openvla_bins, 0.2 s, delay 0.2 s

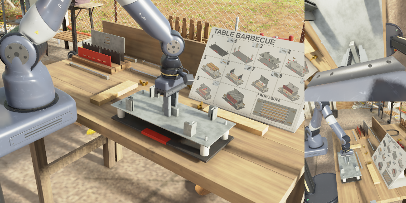R 60 30 1061, 1 90 43, -64 34 -69, 24. Base. Camera 582, 2 -89 -45

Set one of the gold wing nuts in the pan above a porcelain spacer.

130 108 120 128 123 126 56 128 128 128
